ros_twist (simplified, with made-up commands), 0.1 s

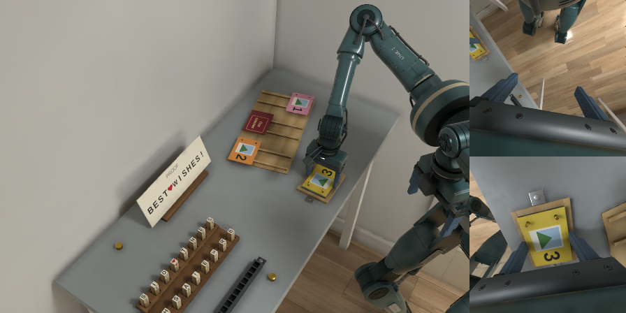R 314 -325 29, 0 0 -100, 61 -79 0, 79. L 284 53 320, 0 0 -100, 0 100 0, 110. Base. Camera 880 534 1155, -22 -66 -72, -95 32 0

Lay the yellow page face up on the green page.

right_twist: {linear: {x: 0.000, y: 0.000, z: 0.000}, angular: {x: 0.00, y: 0.00, z: 0.00}}
right_gripper: {position: 0.094}
left_twist: {linear: {x: 0.000, y: 0.000, z: 0.000}, angular: {x: 0.00, y: 0.00, z: 0.00}}
left_gripper: {position: 0.110}
cmd_vel: {linear: {x: 0.000, y: 0.000}, angular: {z: 0.00}}
